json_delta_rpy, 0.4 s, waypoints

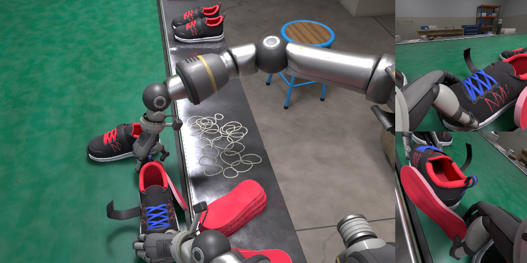R 795 -297 11, -31 2 -95, 84 48 -26, 22, tips 13 15 91, 14 63 91, 5 36 62, -9 33 56, -18 33 50. L 800 -75 25, 0 -62 -79, -100 0 0, 75, tips 13 5 105, 18 -82 106, 4 -83 106, -10 -87 102, -23 -81 89. Camera 773 378 788, -10 -71 -70, -99 14 0

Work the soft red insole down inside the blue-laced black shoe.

{"right": {"position": {"x": -0.4, "y": 1.1, "z": -2.3}, "grip": 0.28, "thumb": {"thumb_x": 0.0, "thumb_y": -0.2, "thumb_z": 0.1}, "index": {"index_x": -0.7, "index_y": 0.8, "index_z": 0.1}, "middle": {"middle_x": 0.0, "middle_y": 0.0, "middle_z": -0.2}, "ring": {"ring_x": 0.4, "ring_y": 0.1, "ring_z": -0.2}, "little": {"little_x": 0.2, "little_y": 0.2, "little_z": -0.2}}, "left": {"position": {"x": 0.3, "y": 0.1, "z": -0.1}, "rotation": {"roll": 0.5, "pitch": 0.5, "yaw": 0.6}, "grip": 0.75, "thumb": {"thumb_x": -0.2, "thumb_y": -41.0, "thumb_z": -2.0}, "index": {"index_x": -1.0, "index_y": 22.1, "index_z": 1.1}, "middle": {"middle_x": -0.4, "middle_y": 11.8, "middle_z": 0.0}, "ring": {"ring_x": 0.4, "ring_y": 3.8, "ring_z": 0.8}, "little": {"little_x": 0.9, "little_y": 0.2, "little_z": 0.1}}}
